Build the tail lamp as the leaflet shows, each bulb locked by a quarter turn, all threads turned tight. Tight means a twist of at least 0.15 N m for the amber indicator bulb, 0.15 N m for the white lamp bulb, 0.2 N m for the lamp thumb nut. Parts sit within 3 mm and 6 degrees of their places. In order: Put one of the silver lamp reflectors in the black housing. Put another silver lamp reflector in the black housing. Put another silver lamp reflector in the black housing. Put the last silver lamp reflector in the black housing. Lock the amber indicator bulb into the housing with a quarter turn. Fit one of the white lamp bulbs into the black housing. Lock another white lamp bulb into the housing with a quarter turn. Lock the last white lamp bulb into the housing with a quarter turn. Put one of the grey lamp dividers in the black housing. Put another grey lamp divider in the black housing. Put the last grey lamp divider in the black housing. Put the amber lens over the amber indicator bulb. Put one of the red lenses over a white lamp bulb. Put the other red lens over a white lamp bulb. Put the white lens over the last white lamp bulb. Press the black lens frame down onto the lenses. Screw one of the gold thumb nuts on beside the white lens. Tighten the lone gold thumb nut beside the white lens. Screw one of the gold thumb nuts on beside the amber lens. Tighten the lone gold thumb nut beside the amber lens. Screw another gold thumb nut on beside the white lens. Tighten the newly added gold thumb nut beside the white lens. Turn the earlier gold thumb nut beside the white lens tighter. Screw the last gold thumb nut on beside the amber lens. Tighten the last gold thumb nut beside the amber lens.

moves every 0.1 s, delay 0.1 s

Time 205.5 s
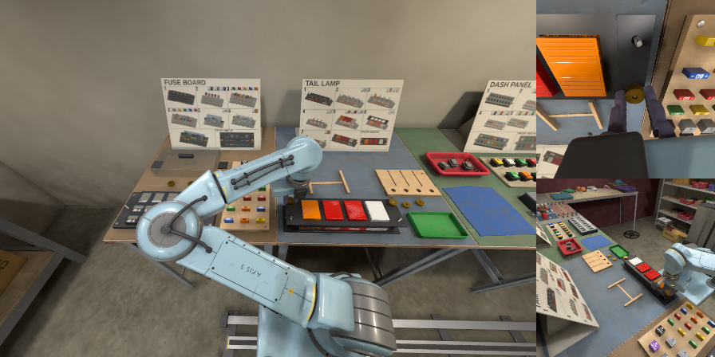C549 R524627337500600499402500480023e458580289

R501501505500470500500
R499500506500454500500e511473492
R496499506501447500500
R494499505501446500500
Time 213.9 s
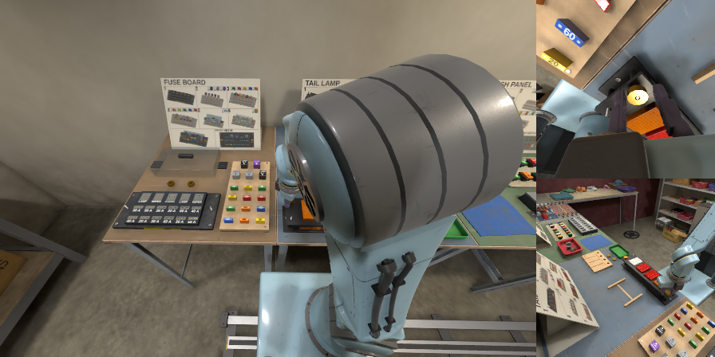C549 R519628334500600501551499586032e520521274

R498500502500531500500
R497500504500549500500e469510497
R497500505500557500500e458516496
R497500506500558500500e455520497
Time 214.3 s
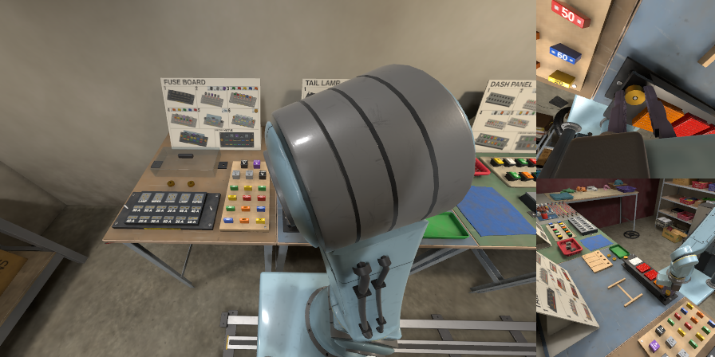C549 R518628335500600501581500558024e513523274

R499500506499557500500e455523500
R500500506499557500500e455527502
R501500506500557499500
R502500506500557499500
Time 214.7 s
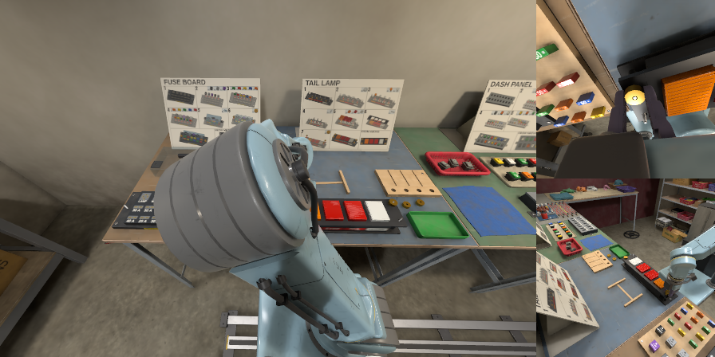C549 R518627338500600500597500474023e494532273

R503500505499557500500
R504500505499558500500e461538512
R505500504500559500500
R505500502500557499500
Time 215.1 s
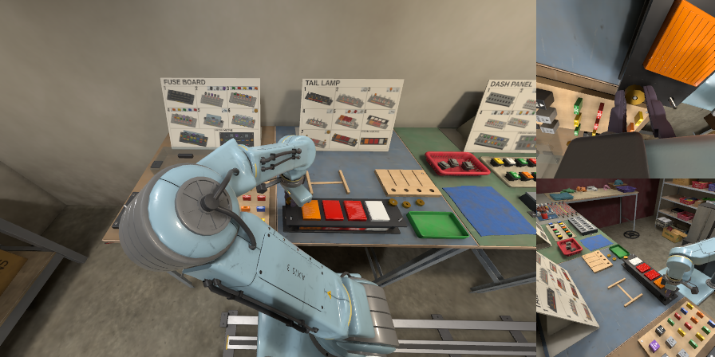C549 R520627339500600500542500409023e476547276

R505501501500557500500
R505501500500558500500
R504501499500559500500e478541516
R504501498500559500500e481542518
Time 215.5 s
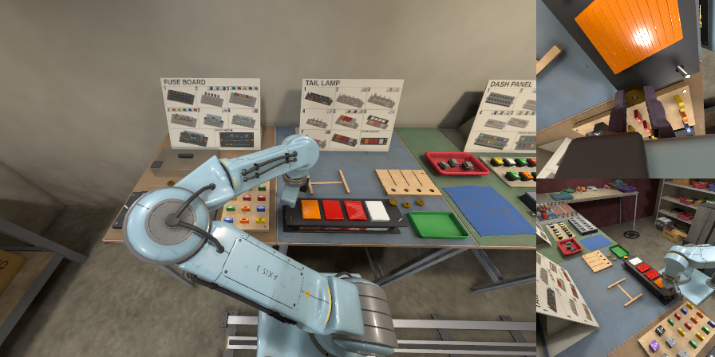C549 R522628339500600500458500409023e465563282

R503501497500558500500e484541517
R502500497500558500500
R501500496500559500500
R499500496500558500500
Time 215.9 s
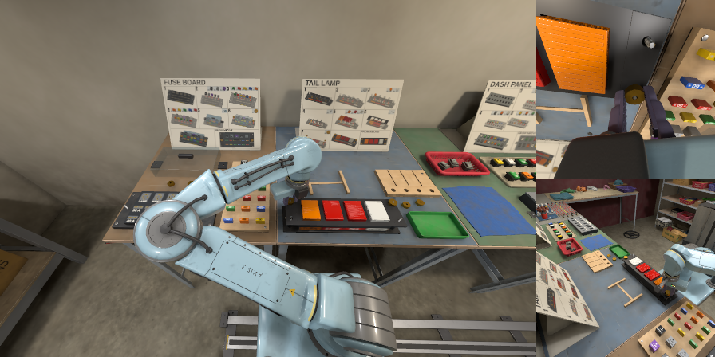C549 R524628337500600499403500474023e458580289

R498500497500558500500
R497500497500559500500
R496501498500559500500
R495501499500558500500
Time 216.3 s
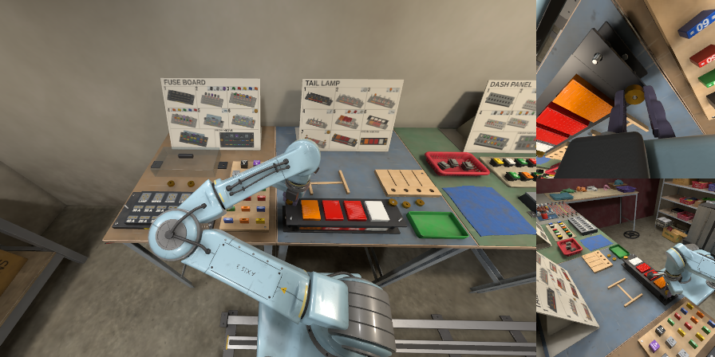C549 R523628335499600499419500559023e455596294

R494500500500558500500
R494500501500554499500
R496501502500533499500
R498501502501512500500
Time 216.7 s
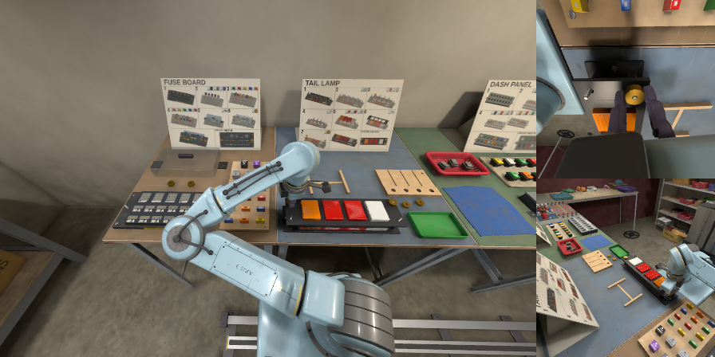C549 R521628334499600500491500600023e455609299

hold
hold
R500501501501494500512
R501501500501486500500
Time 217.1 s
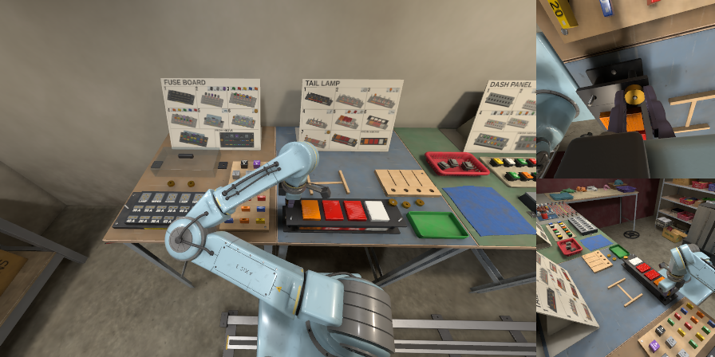C549 R521628334500600500502500600023e455611300

R504500500500469500500
R507500500500453500500
R508500502500444500500
R507500504500444500500
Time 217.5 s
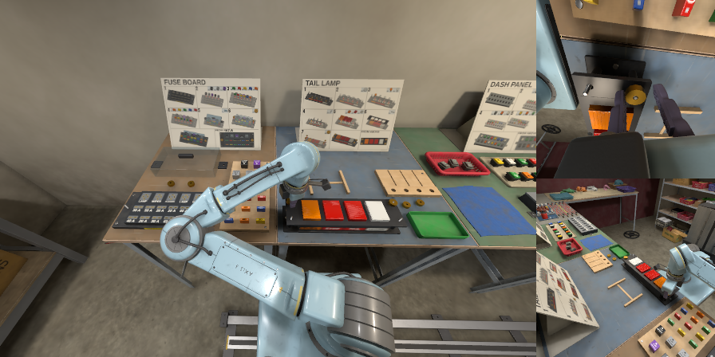C549 R522628333500600500459500591035e454605297

R505500506501445500500
R503500507501444500500
R502499507500444500500
R501499508500444500500
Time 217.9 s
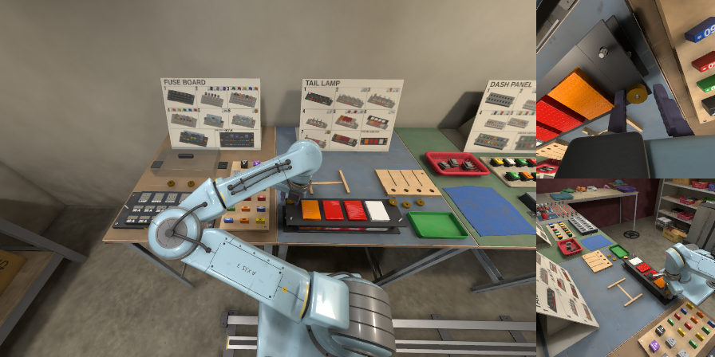C549 R525628336500600500405500530035e456590293

R499500507500445500500e509467489
R497500507500444500500e511467488
R496500506501445500500e513466486
R494499505501444500500e515464485
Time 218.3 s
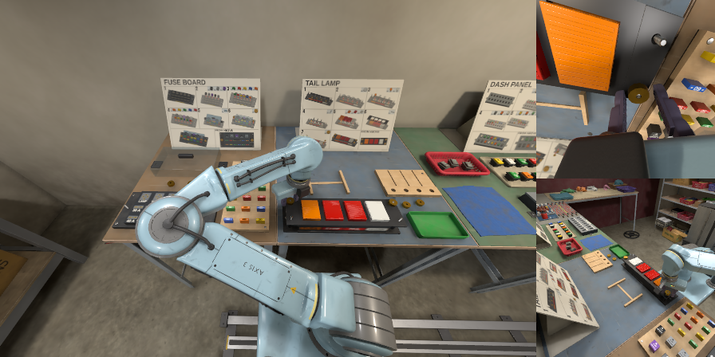C549 R524628339500600499414500448035e460575288

R493499504500445500500
R493500503500445500500
R492500501500445500500
R492499499500445500500
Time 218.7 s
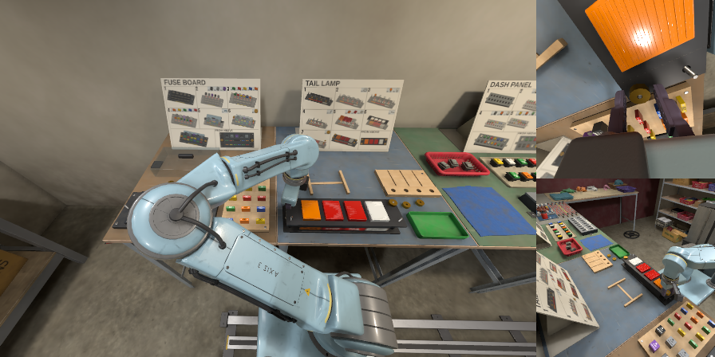C549 R522628341500600500483500401035e468559282

R492499497501445500500e527467485
R493500496501445500500e529469487
R494500494500445500500e533468489
R496499494500445500500e537469491
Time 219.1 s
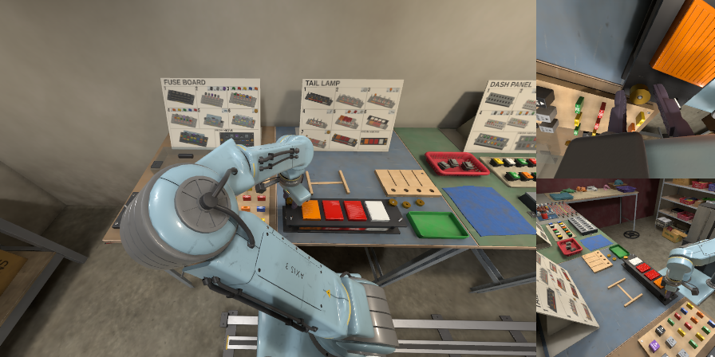C549 R518628340500600500562500422035e480543276

R497499493500444500500e540470493
R498500492500445500500e542472495
R500500491500445500500e543474497
R501500492501445500500e543478500
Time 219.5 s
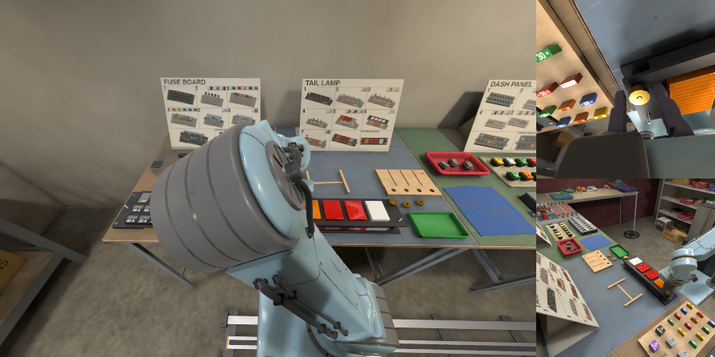C549 R517628337500600500600500494035e497530273

R503500493501445500500e541482502
R505500494500447500500e537486503
R505499497500461500500e526491504
R504500500500477500479e514496503
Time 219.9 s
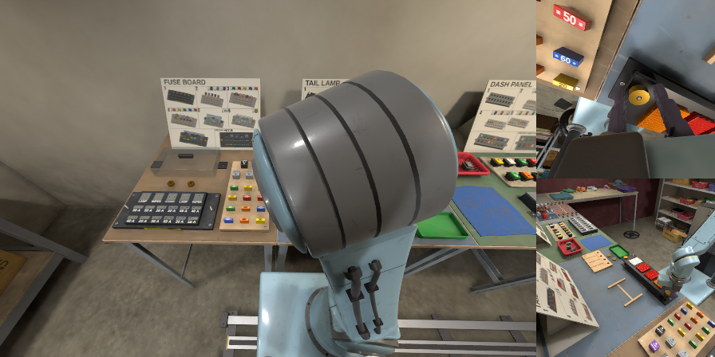C549 R518628334500600500571500570035e515522274

R502500501500494500500e503499502
R500500502500509500500
R498500503500531500500
R497500504500549500500e467512496
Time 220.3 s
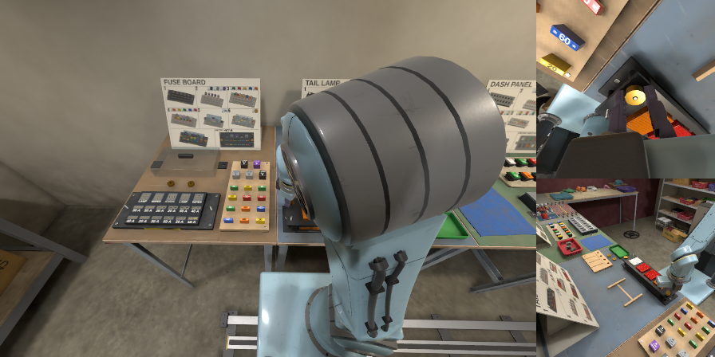C549 R519628335500600500561500579024e518521274

R497500505500557500500e457517496
R498500506500559500500e454521498
R499500506499559500500e454525500
R500500506499558499500e454529502
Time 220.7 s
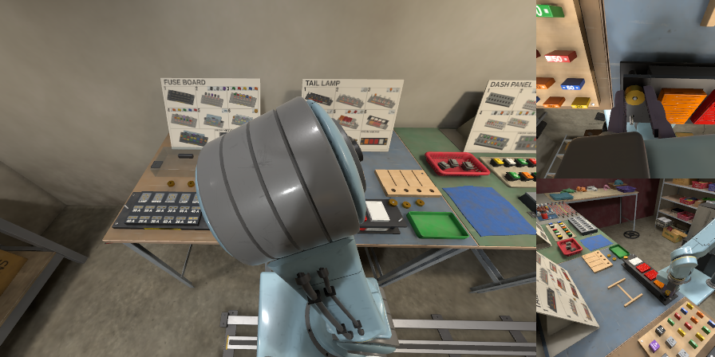C549 R518628337500600501599500511023e502528273

R501500506500558499500e455532504
R502500506500557500500e458534507
R503500505500558500500
R504501504500558500500
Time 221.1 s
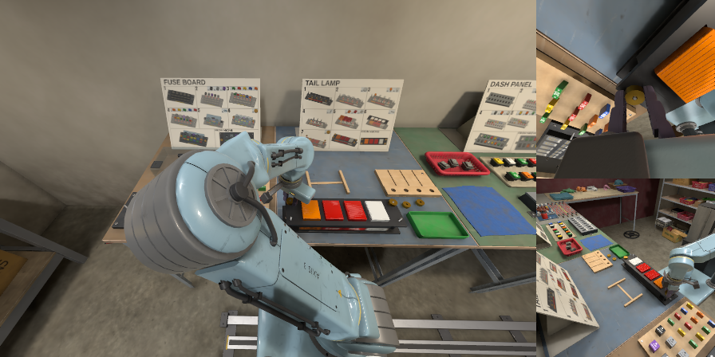C549 R519628339500600500573500431023e483541275

R504501503500558500500
R505501502499558500500e470540515
R505501501499559500500e472542517
R505500500500558500500e476541516
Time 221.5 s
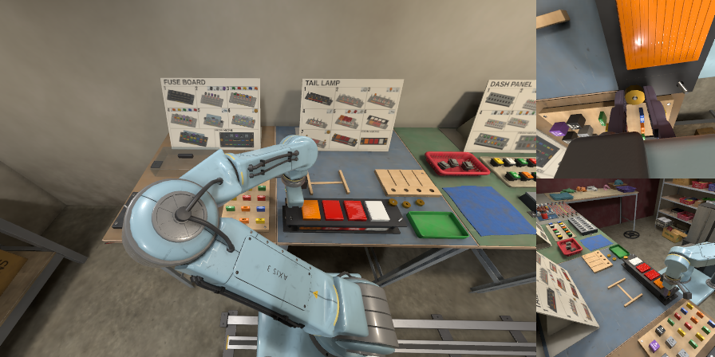C549 R521628340500600500494500400023e469556280

R504500499500558500500
R503500498500558500500
R502500497500558500500
R501500497500559500500
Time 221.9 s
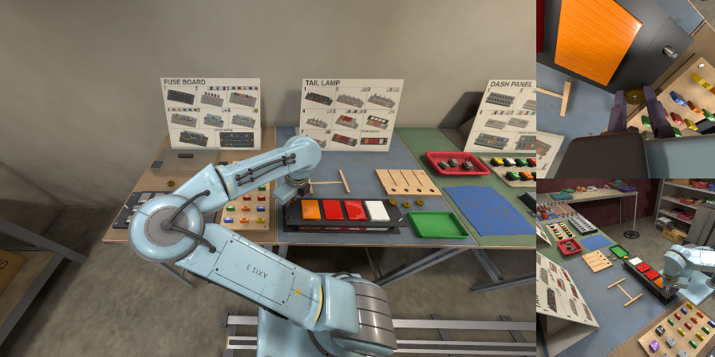C549 R523628338500600499420499440023e460573286

R500500497500559500500
R499500497500558500500
R498500497500558500500
R497500497500559500500
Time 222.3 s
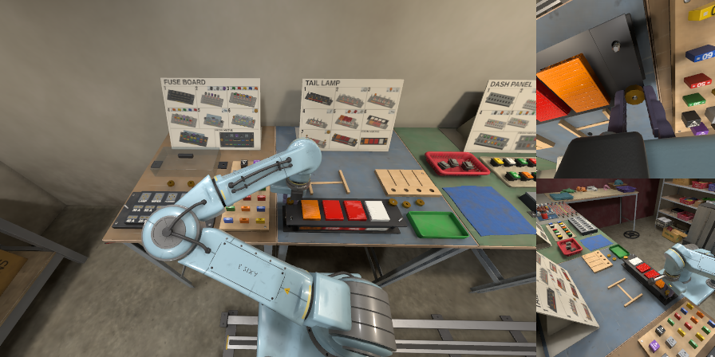C549 R524628336499600499403500523023e456589292

R496500498500559500500
R495501499500558499500
R494500500500558499500
R494500501500554499500
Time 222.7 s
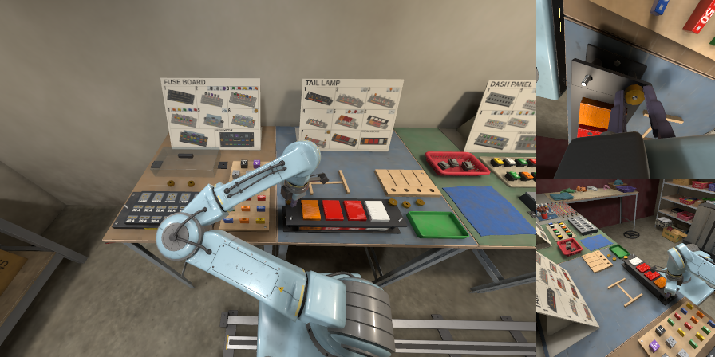C549 R522628334499600499456500590023e454603297

R496501502500534500500
R499501502501512500500
hold
hold
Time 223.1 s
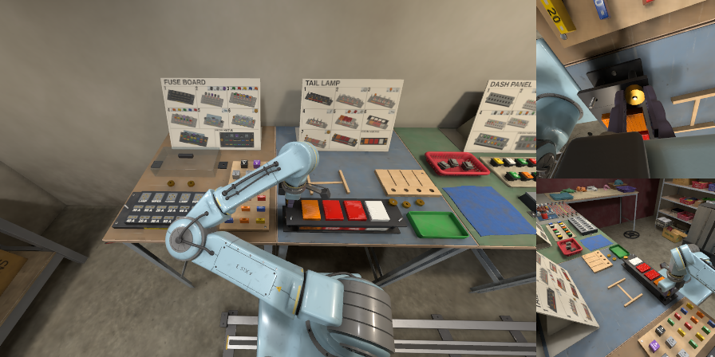C549 R521628334499600500507500600023e455611300

R500501501500495500512
R501501500500487500500
R504500500501469500500
R507500500501451500500
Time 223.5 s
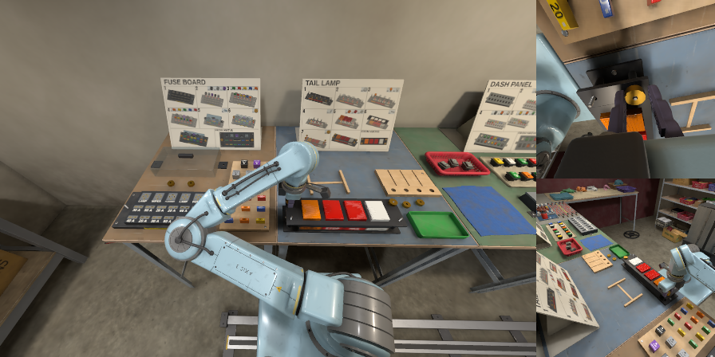C549 R521628333499600500499500600034e455610299

R508500502501443500500
R507500504501442500500
R505500505500442500500
R504500506500442499500
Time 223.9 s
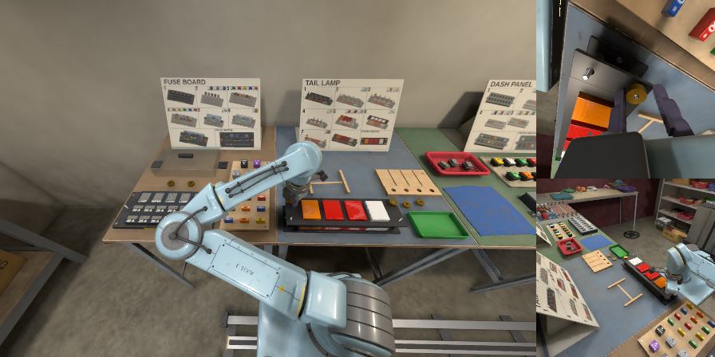C549 R524628334499600500428499569035e455598296

R502500507501444499500
R501499508501443500500
R499499508500443500500e510464489
R497500508500443500500e511466489
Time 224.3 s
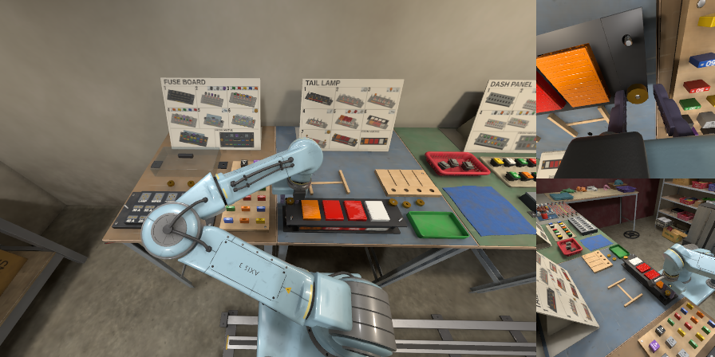C549 R525628337500600500401500489035e458582291

R495500506500443500500
R494499505500443500500
R493499504501444500500
R493500503501443500500
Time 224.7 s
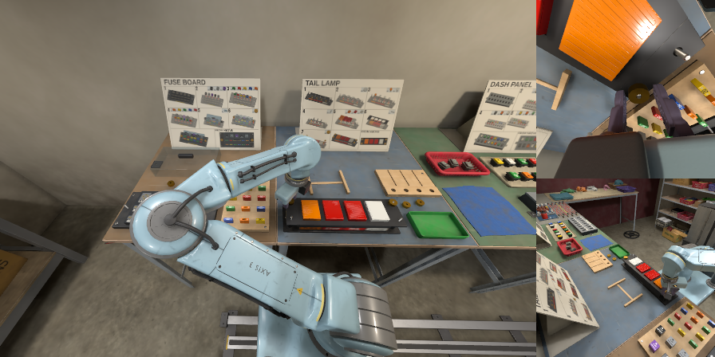C549 R523628341500600499444500417035e464567285

R492500500500443500500
R492499499500443500500e525466486
R493499497500444500500
R493500496500444500500
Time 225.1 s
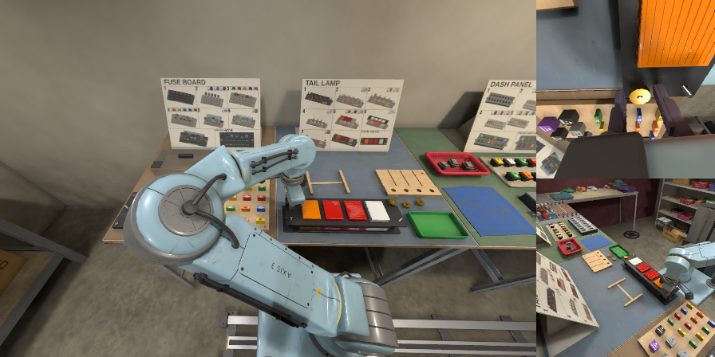C549 R520628341500600500528500404035e474550279

R494500494500443500500
R495500493501443500500e537468490
R497499492501443500500e539470492
R499499491500443500500e542472495
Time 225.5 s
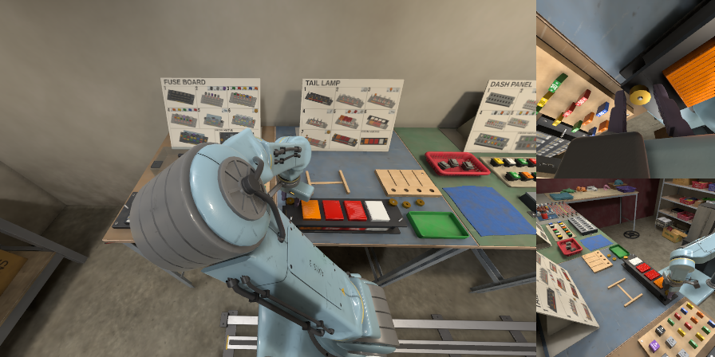C549 R517628339500600500591500459035e489535274

R501500492500444500500e544476499
R502500492500443500500e544479501
R504500493500444500500e541483502
R505500494500445500500e538486503
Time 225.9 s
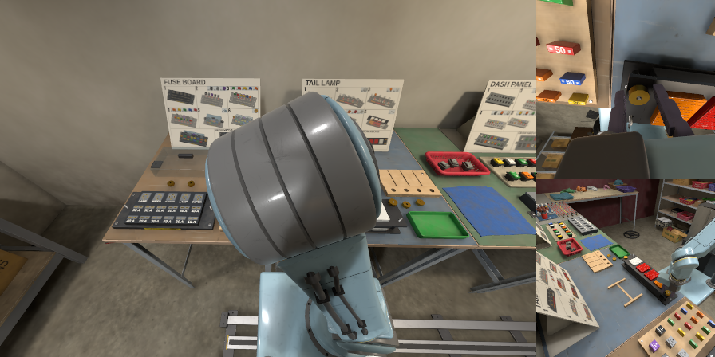C549 R517628335500600500590500543035e508525273

R505499497501459500500e526491503
R504499500500476500479
R502500501500494500500
R500501502500509500500
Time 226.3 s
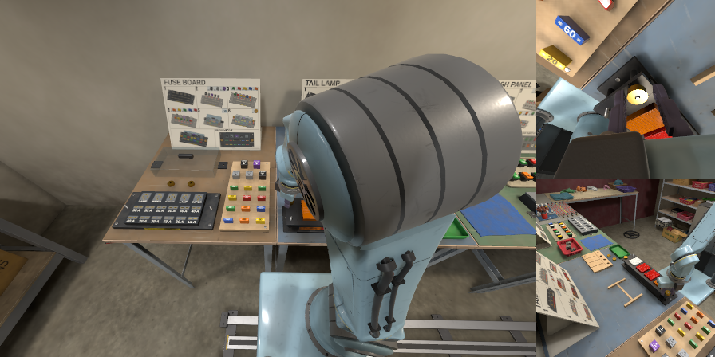C549 R519628334500600500548500588032e520521275

R498500502500531500500
R497500504499550500500e469511496
R497501505500557500500e459516496
R497501505500558500500e456519497
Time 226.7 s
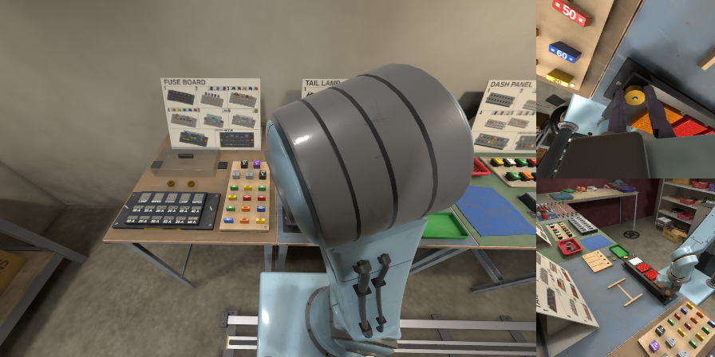C549 R518628335500600500579500561023e513523274

R498501506500558500500e454523499
R500501506499558500500e454527501
R501501506499558500500e454530504
R502501505500558499500
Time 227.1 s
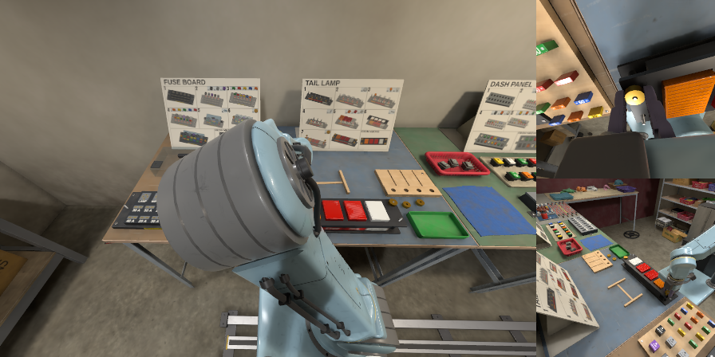C549 R518628338500600500598500478023e494532273

R503501505500558499500
R503501504500558500500
R504501503500559500500e465539513
R504501503500558500500e468541515
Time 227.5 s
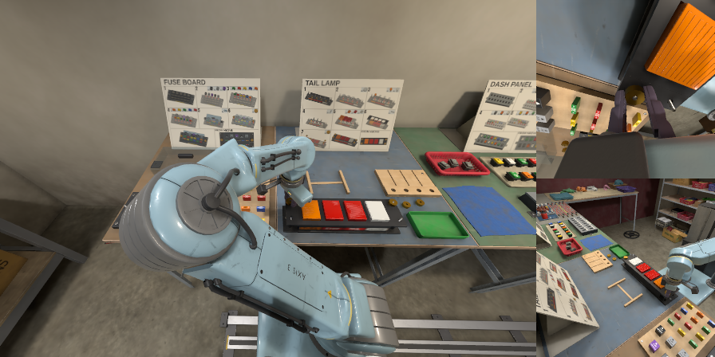C549 R520628339501600500546500411023e477546276

R504501501500558500500e473541516
R504501500500558500500e477540516
R504501499500559500500e479541517
R503501499500558500500e481541517
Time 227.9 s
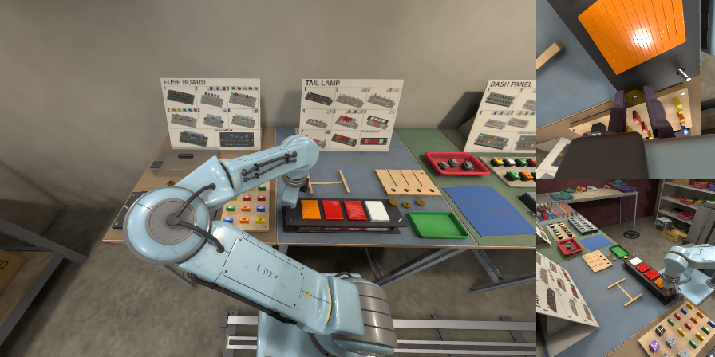C549 R522628339501600499462500408023e465563282

R502501498500559500500
R502501497500559500500
R500501497501559500500
R499500497501559500500
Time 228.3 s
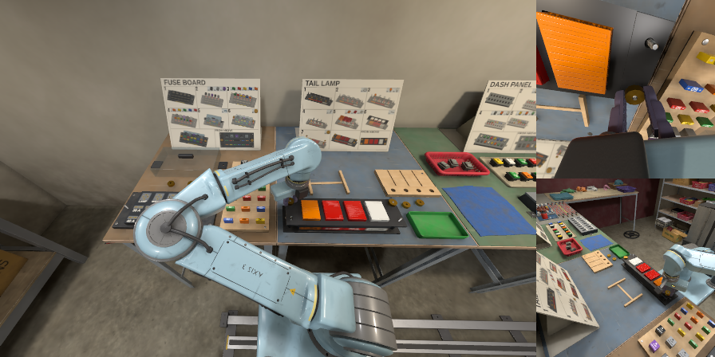C549 R524628337500600499405499470023e458580289

R498500497500559500500
R497500497500558500500
R496500498501559500500
R496500499501556500500
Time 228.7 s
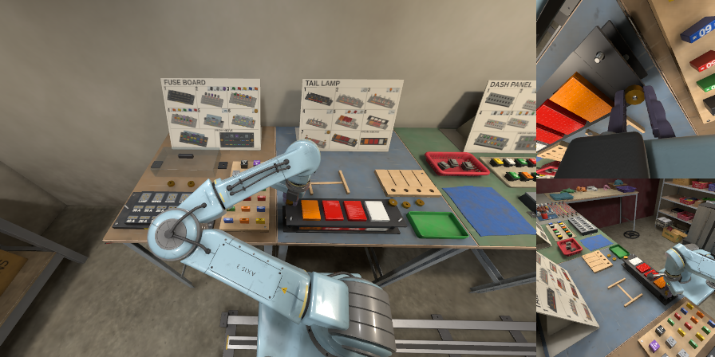C549 R523628335499600499415500553023e455595294

R497500501501535500500
R499500502501514500500
hold
hold
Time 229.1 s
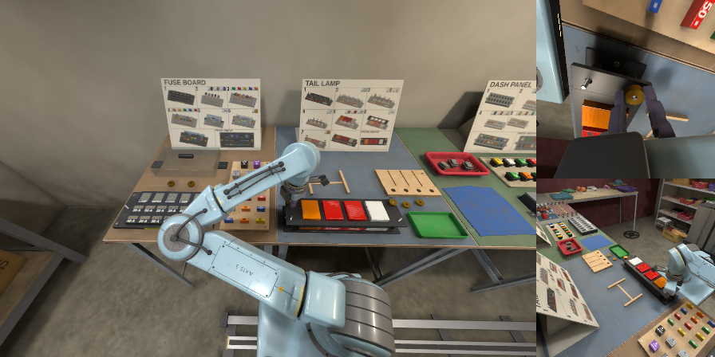C549 R522628334499600500453500588023e455603297

R500500502501502500512
hold
hold
hold
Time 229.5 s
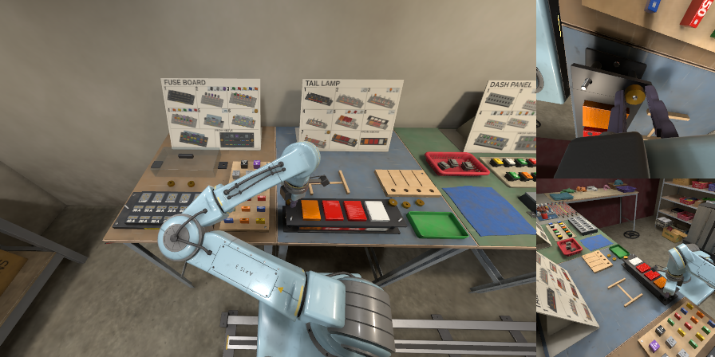C549 R522628334499600500454500589030e454604297

R499501503500500500500
hold
R500496502
R501489500
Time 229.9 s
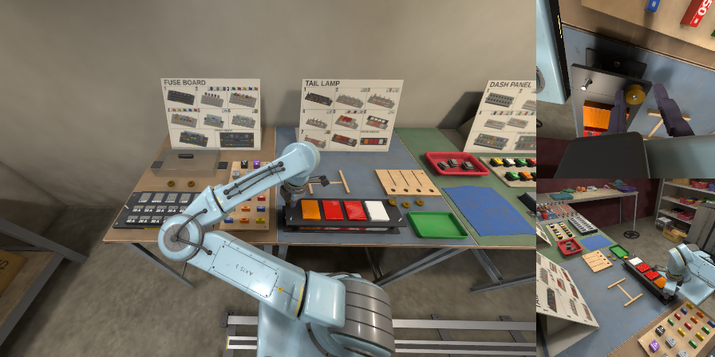C549 R522628334500600499455500589035e454604297

R505477499501498500500
R511464500501495500500
R524469502500489500500
R539486505500482500500
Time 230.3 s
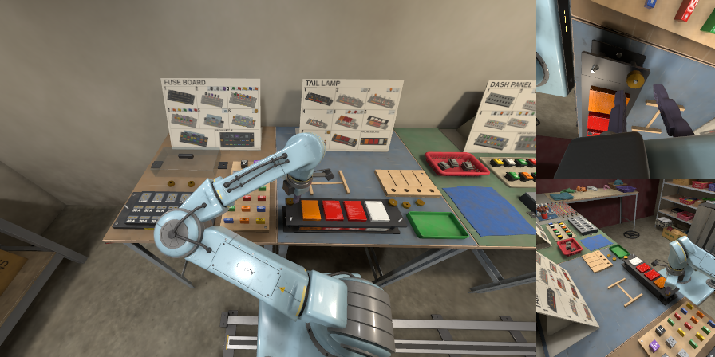C549 R525619334500600500452499588035e456594297

R548500507500478500500
R551503506500477500500
R552503506500476499500
R552504506500476499500
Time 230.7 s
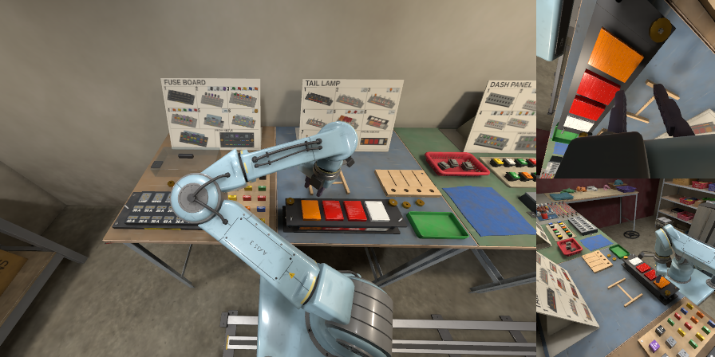C549 R544616336499600500428499569035e468580310

R551504506501476500500
R552504507501476500500
R552504507500476499500
R552504507500475499500
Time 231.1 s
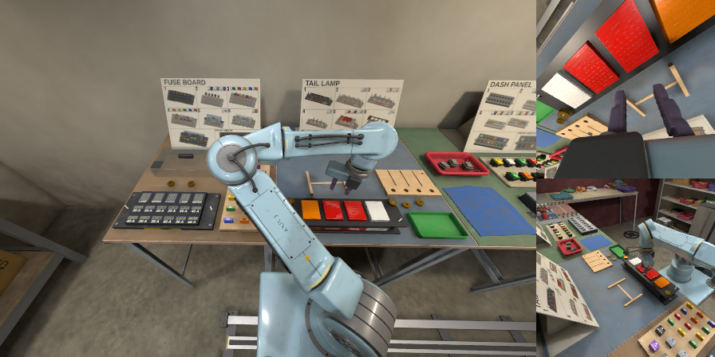C549 R566617339499600500408499539035e486567324

R551503506501475499500
R550503506501476500500
R552504507500476500500e553484515
R552504507500477499500
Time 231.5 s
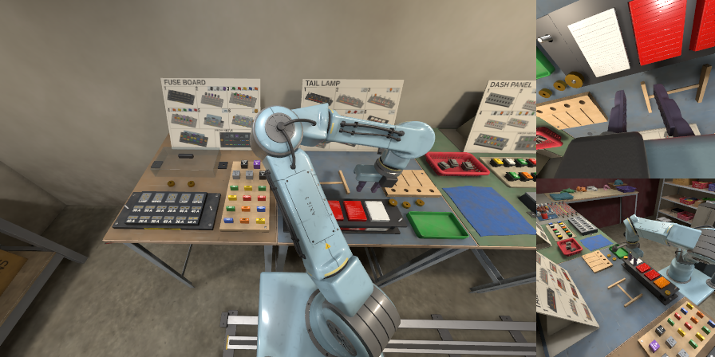C549 R589619341499600500400499503035e509557332

R551504507500476499500
R551503506501476500500
R551504506501476500500
R551504507500476499500
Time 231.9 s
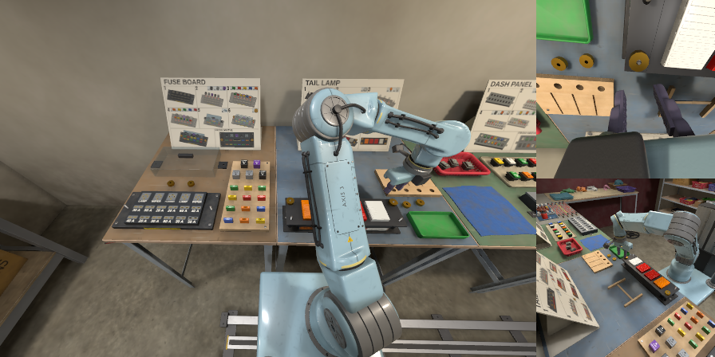C549 R611620344499600500405499467035e532551336

R551504507500477499500e551501504
R549504506500477500500e550504503
R543503505500480500500
R531503504500485500500
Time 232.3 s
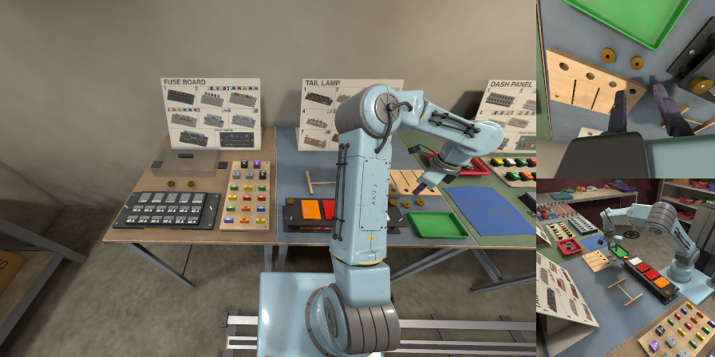C549 R634622346499600500423499436035e555550337

R518502503500491500500
R507501502
hold
hold
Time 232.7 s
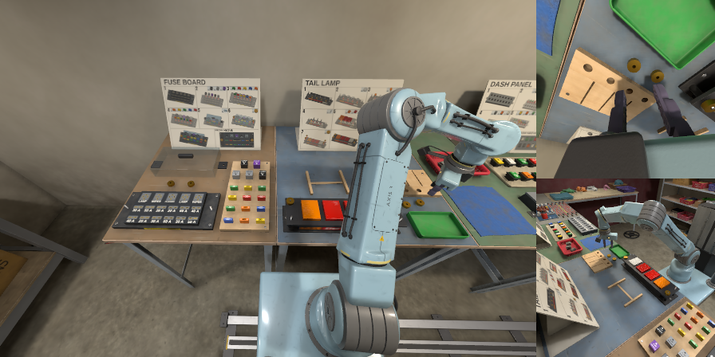C549 R643623347499600499433499426035e565551336

hold
hold
R500509499
R501519498
R502527498501500499500
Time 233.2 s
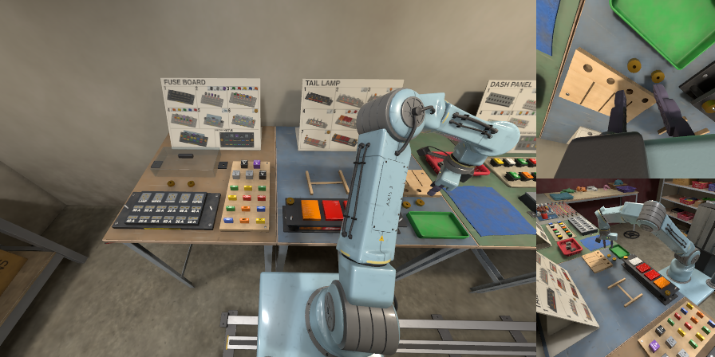C549 R643624347500600499433499426035e565552337

R502530497
R501528498500500500500
R500523499
R499517498
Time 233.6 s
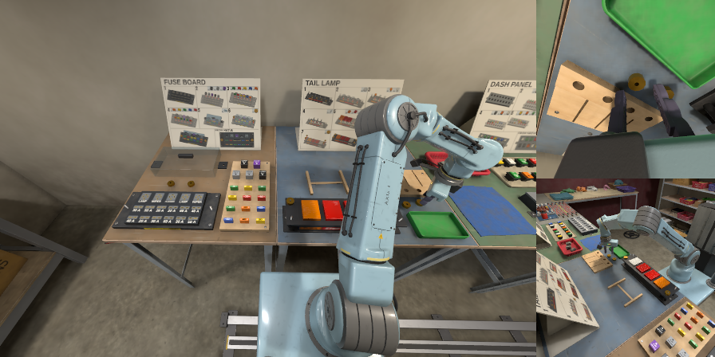C549 R644636346500600500433500426035e567557340

R498511497500500500479
R498506498
R499502500
hold
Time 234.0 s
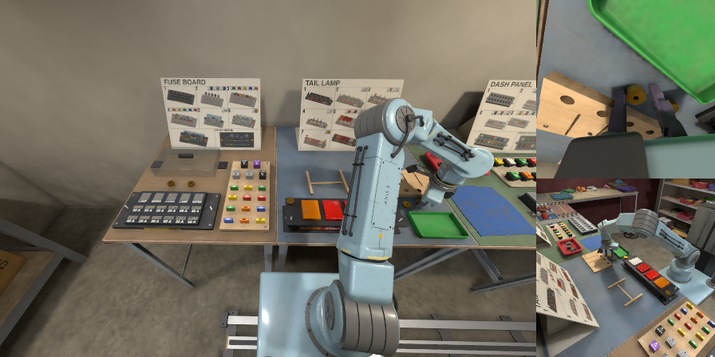C549 R643642345500600500433500426026e568559342

hold
hold
R500499500e498502502
R500490500
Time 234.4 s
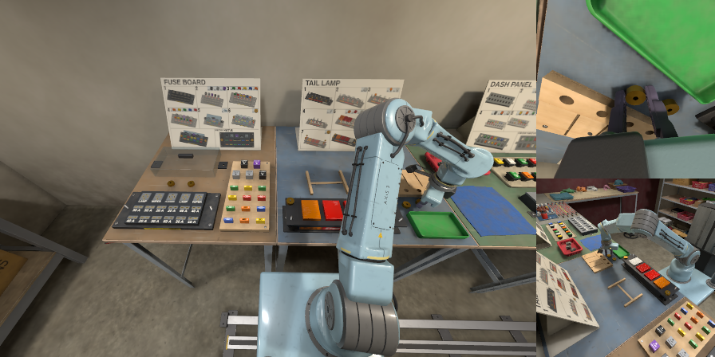C549 R643642345500600500433500426025e568559342

R500478500
R500463500
R499453500500497500500
R493453495500484500500
